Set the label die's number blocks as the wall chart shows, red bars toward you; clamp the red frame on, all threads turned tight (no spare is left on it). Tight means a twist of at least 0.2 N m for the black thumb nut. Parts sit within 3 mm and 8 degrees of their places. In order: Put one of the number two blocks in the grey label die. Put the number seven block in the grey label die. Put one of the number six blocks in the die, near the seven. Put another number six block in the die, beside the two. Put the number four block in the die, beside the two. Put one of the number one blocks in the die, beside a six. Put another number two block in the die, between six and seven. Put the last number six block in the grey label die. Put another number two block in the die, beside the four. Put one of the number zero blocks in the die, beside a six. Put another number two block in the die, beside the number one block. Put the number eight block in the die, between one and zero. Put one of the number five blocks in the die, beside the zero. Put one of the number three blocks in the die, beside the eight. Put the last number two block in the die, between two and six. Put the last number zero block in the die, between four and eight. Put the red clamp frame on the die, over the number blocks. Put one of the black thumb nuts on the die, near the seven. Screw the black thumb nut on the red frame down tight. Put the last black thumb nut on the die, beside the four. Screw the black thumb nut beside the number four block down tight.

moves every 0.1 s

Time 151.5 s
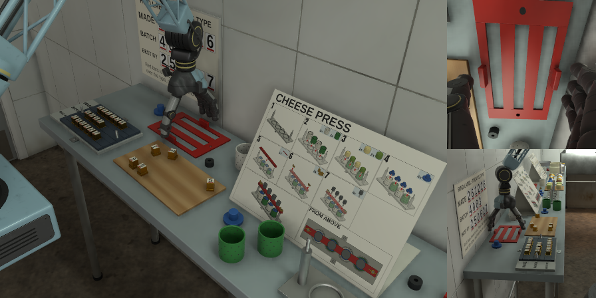C534 R475673546501600501573499569152t500409676i530585678m500589678r470585678e439519475

R500514499
R500510500
R499506500
R499503500
hold
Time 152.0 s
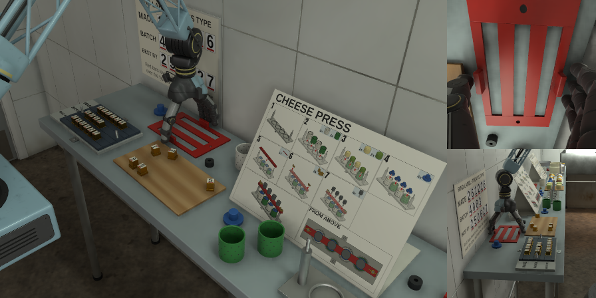C534 R475678546501600501573499569152t500409676i530585678m500589678r470585678e440522477

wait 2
Rm500497500
Rt500500498m500488503
Rt500501500m500488504
Rt500505501m500488503
Rt500508503m500490502
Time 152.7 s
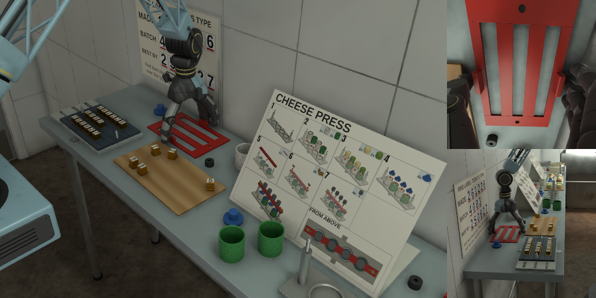C534 R475678546501600501573499569143t500410676i530585678m500577681r470585678e440522477

Rm500491501
Rt500509502m500490501
Rt500509503m500489502
Rt500510503
Rt500513504
Rt500515504
hold
R501498500
R501490500
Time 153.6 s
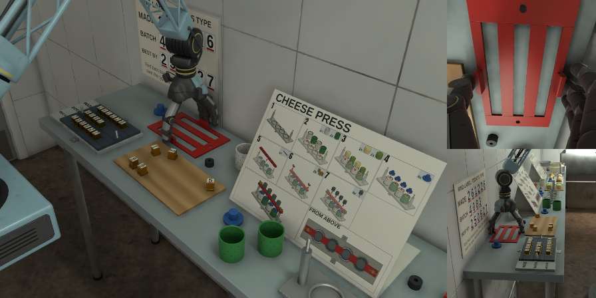C534 R475678546500600501573499569139t500415677i530585678m500577681r470585678e440522477

R499479500
R493470501
R485465503
R471468505
R458473506
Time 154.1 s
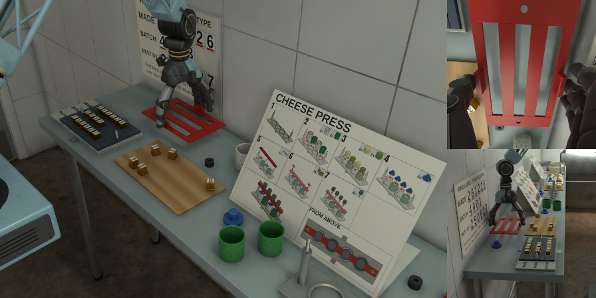C534 R469663547501600501573498569139t500416677i530585678m500578681r470585678e433513472

R448481506
R445486506
R443492503
R443495501
R442496500
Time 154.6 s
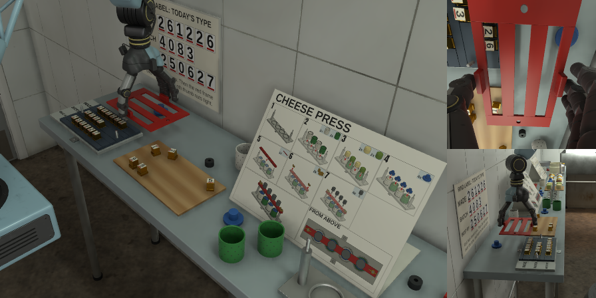C534 R443657550501600501573498569139t500416677i530584678m500578681r470585678e417505471

R443495500e475492498
R442497501
R444500502
R449508503
R459516503
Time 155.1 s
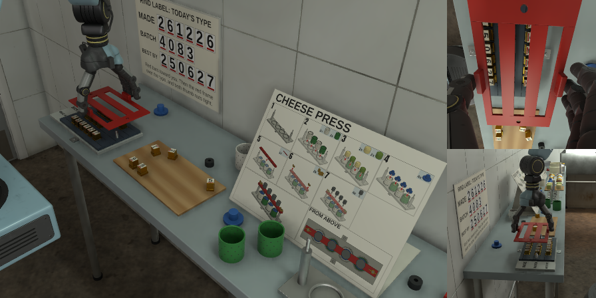C534 R411657551501600501573498569139t500416677i530585678m500578681r470585678e403503472

R475519503
R488517501
R496510500
R499504500
hold
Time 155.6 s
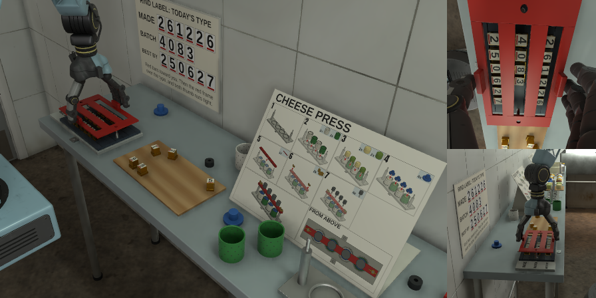C534 R404664552501600501573499569139t500416677i530584678m500578681r470585678e400506476

hold
hold
R500501499
R499503499
R500505499
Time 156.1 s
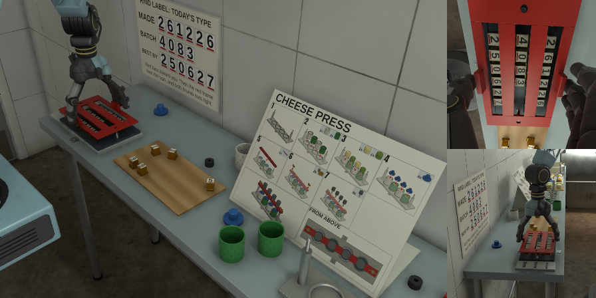C534 R403665551501600501573499569139t500416677i530584678m500578681r470585678e400507477

R500506499
R500506499
R500505500
R500505500
R500505500
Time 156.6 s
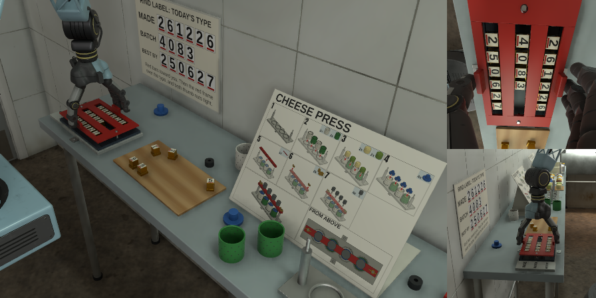C534 R404669551501600501573499569139t500416677i530584678m500578681r470585678e400508479

R500505500
R500505500
R500505500
R500505499
R500505499
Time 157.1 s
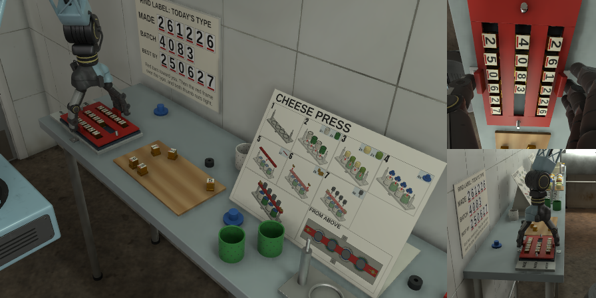C534 R404672551501600501573499569139t500416677i530584678m500578681r470585678e400510480

R500504500
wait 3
R500500500t500507502m500490502
Rt500502501m500497501
Rt500499500m500501500
hold
Rt500499500
Rm500501500
Rt500497500i500515495m500504500r500515495
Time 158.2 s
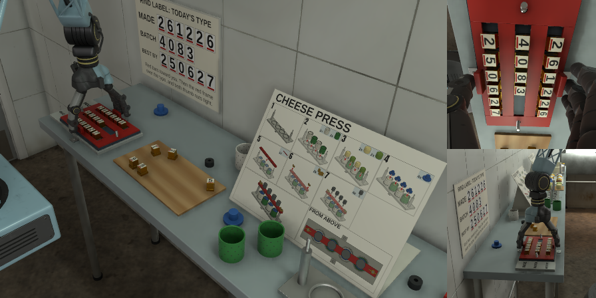C534 R403672551500600501573499569143t500414677i530584678m500580680r470585678e401511481

Ri500517494m500505499r500517494
Ri500517493m500503499r500517493
Ri500518491m500502499r500518490
R500498499i500515491m500502499r500519489
R500489499t500499499i500517489m500502499r500517489
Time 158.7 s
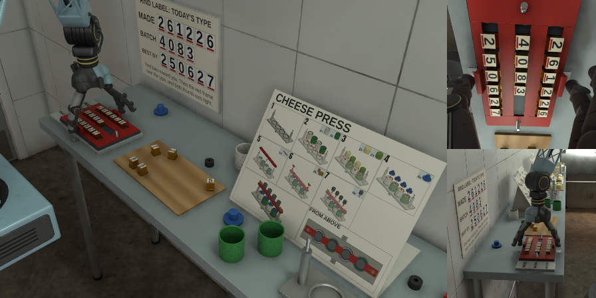C534 R403672551501600501573499569151t500411677i530610667m500585679r470612667e400510481

R500479500i500511492m500502499r500511492
R500475500i500508494r500505495
R500477500i500505496r500504496
R500486500i500504497r500504496
Rr500503497
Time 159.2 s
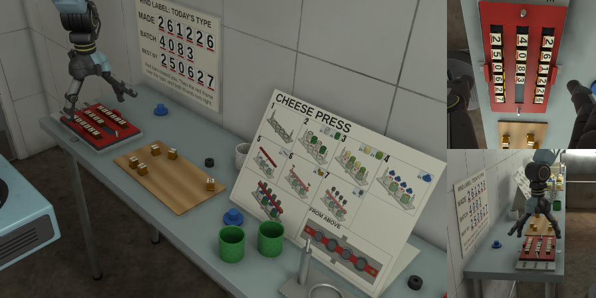C534 R403662551501600501573499569152t500410676i530623658m500587678r470620661e400505475

hold
hold
R512495494500497500500t500503500m500498500r500505495
R525490489500492500500t500506500m500495500
R540486482500486500500t500509500m500492500
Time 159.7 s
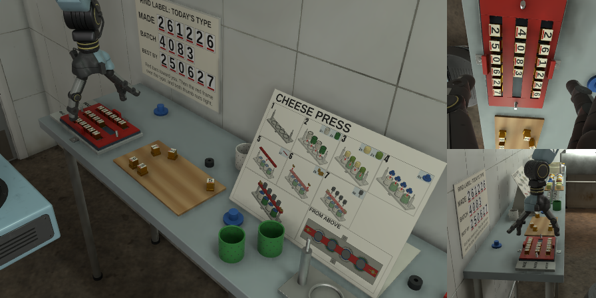C534 R406661550501600501570499571151t500412676i530625657m500586678r470619662e403503472

R548485477500482500500t500510500m500490500
R554486475500479500500t500510500m500490500
R556489474500477500500t500508500m500489500
R556494473500476500500t500506500m500490500
R555499472499476500500t500506500m500489500
